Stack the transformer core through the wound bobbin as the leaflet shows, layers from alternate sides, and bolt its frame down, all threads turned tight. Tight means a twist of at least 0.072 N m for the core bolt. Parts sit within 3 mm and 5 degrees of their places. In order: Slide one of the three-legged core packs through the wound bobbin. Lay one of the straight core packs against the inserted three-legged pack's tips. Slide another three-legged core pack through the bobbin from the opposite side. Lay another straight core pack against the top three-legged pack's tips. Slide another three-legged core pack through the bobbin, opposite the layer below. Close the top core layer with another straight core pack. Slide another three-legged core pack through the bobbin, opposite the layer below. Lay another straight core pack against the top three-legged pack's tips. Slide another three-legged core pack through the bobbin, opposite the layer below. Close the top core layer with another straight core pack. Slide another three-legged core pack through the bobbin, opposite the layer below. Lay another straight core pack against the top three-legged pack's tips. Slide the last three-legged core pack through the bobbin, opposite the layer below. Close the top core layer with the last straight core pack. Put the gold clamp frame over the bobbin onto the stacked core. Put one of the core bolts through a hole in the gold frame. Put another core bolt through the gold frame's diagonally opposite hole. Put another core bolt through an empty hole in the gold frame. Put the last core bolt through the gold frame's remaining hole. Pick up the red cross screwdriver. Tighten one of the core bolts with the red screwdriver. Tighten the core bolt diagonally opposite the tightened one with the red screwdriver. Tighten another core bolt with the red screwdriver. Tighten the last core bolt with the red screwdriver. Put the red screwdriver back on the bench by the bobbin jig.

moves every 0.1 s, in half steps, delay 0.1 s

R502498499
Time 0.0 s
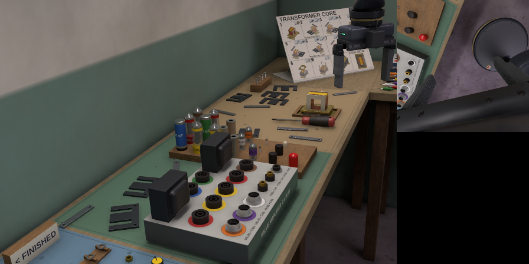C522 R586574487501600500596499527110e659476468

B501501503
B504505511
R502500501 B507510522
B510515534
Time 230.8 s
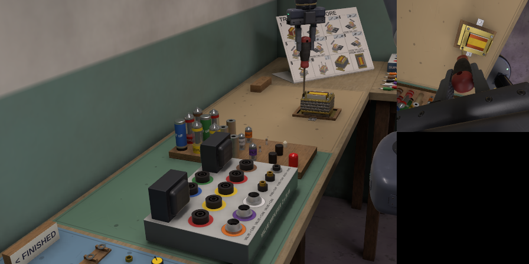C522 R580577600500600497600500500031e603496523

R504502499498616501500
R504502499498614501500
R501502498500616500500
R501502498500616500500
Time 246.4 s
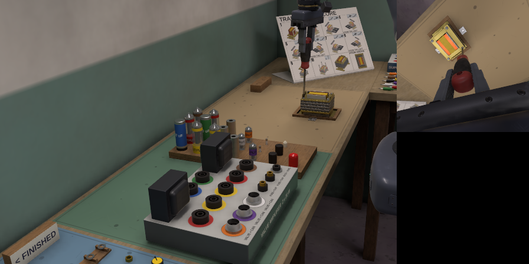C522 R580578600498600502419500441031e604494520

hold
hold
R502492499500490500500
R502486499500474500500
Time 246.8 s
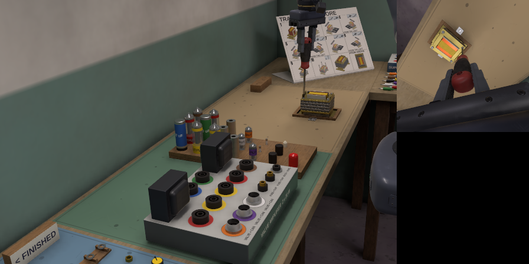C522 R580578600498600503413500451031e604494520

R502488499500438500500
R499496498500402500500
R500500500500384500500
R502500499502384499500
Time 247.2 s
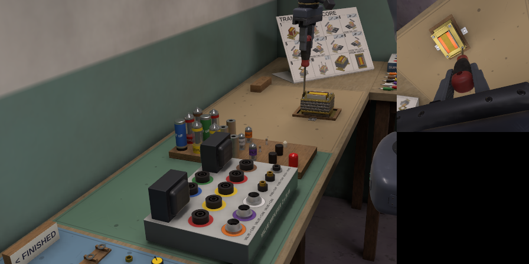C522 R580576600497600501452499412031e604494521

R502498499502382499500
R500496500502382499500
R500498500500382500500
R500498500500384500500
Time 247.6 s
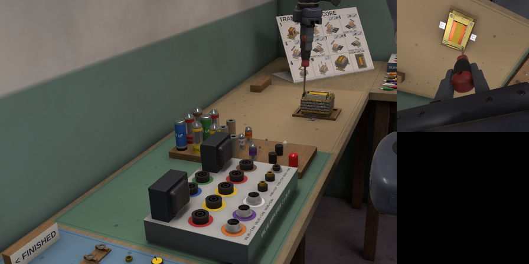C522 R580576600497600499537500407031e604495522

R499500498500382500500
R499500498502382499500
R499498498502382499500
R499498498502382499500
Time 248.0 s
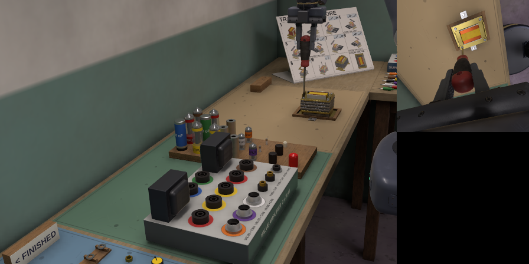C522 R580577600499600497591500459031e603496523

R499498498502384499500
R499498498500382500500
R499498498500382500500
R499500498502382499500
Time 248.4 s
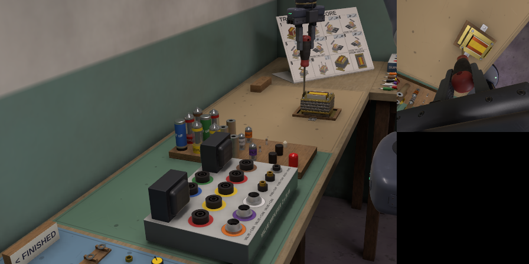C522 R580576600501600498589500545031e602496523

R499498498502382499500
R501498498502384499500
R501498498502382499500
R501498496502382499500
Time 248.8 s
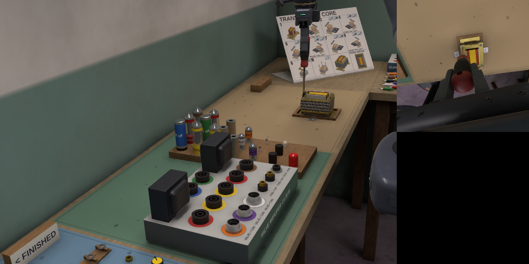C522 R579577600503600500511500599031e602495522

R501504496502382499500
R501510498502398499500
R502508499500476500500
R500502500500562500500
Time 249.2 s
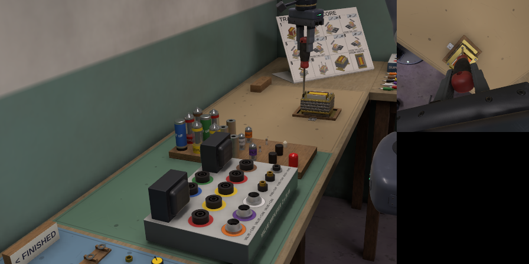C522 R579578600502600502442499581031e602494521

R500502500500600500500
R500502500500608500500
R500502500498610501500
R502502501498612501500
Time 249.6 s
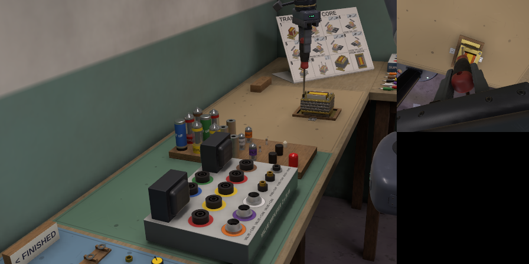C522 R579578600503600500508500600031e602496522

R502502499500612500500
R502502499500610500500
R502502499500612500500
R502502499500612500500
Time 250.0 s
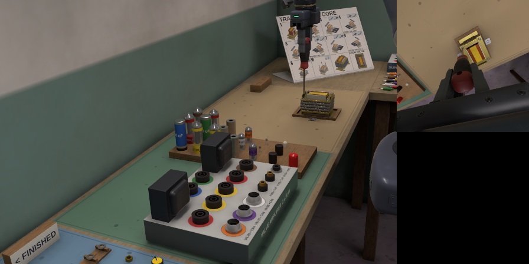C522 R579578600502600498578500562031e602496523

R502502499500610500500
R502502499500610500500
R504502499498610501500
R504502499500610500500
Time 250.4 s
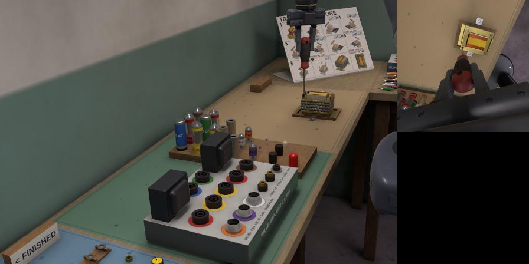C522 R580578600500600497600500496031e603496523

R501502498500612500500
R501502498500612500500
R501502498498610501500
R501502498498604501500
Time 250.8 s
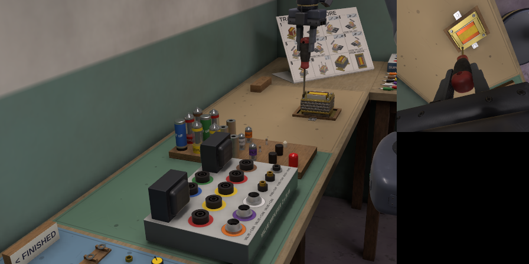C522 R580578600498600498557500418031e604495522

R501502498500566500500
R501502498500526500500
hold
hold
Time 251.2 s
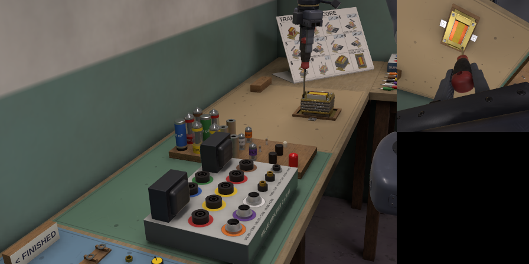C522 R580578600497600500522500402031e604495522

R501502498500536500500
R501502498498570501500
R499502498498582501500
R499502498498578501500
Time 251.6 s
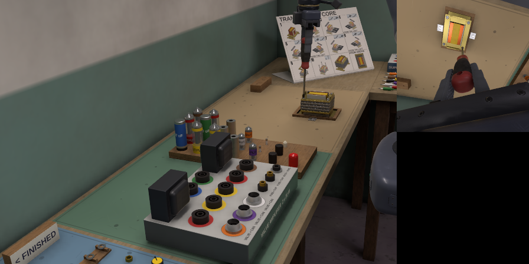C522 R580578600497600500496500400031e604495522

R499502498500552500500
hold
hold
hold
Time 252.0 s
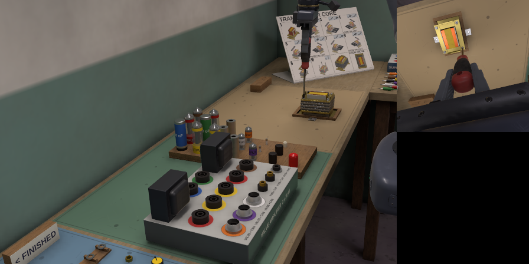C522 R580578600497600501460500408031e604494521

R501502498500536500500
R499502498498572501500
R499502498498584501500
R499502498498580501500
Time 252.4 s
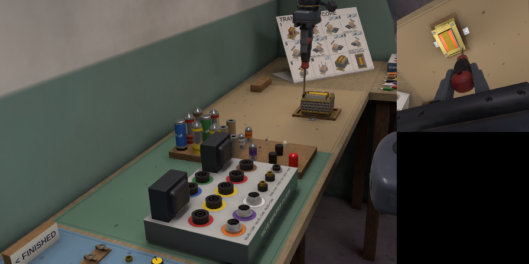C522 R580578600497600502438500421031e604494521

R499502498500550500500
R499502498500518500500
hold
R499502498500502500500
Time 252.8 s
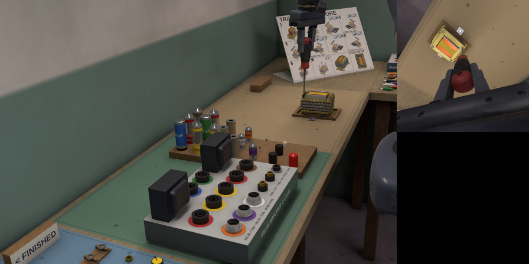C522 R580578600498600502414500449031e604494520

hold
R499500498500500500500
R502492499500492500500
R502486499500478500500
R501488498500440500500
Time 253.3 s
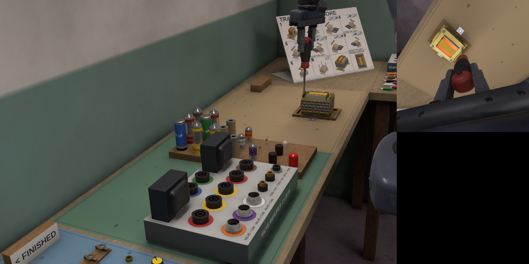C522 R580577600498600502418500443031e604494520

R499496498500404500500
R500500500500390500500
R502500499502386499500
R502498499502384499500
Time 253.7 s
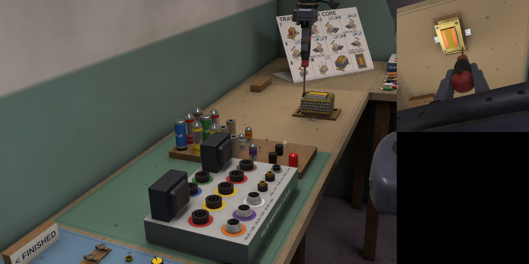C522 R580577600497600500481500402031e604494521

R500498500500386500500
R500506500500388500500
R500510500500402500500
R501508498500480500500
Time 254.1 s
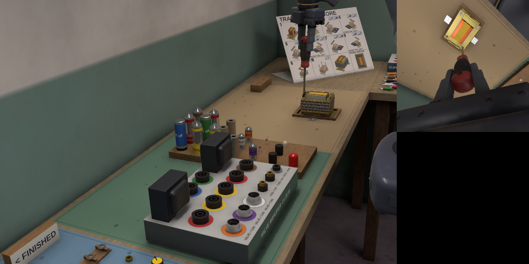C522 R580578600498600498552500414031e604495522

R501504498500566500500
R501500498500606500500
R501500498498608501500
R501500498498568501500
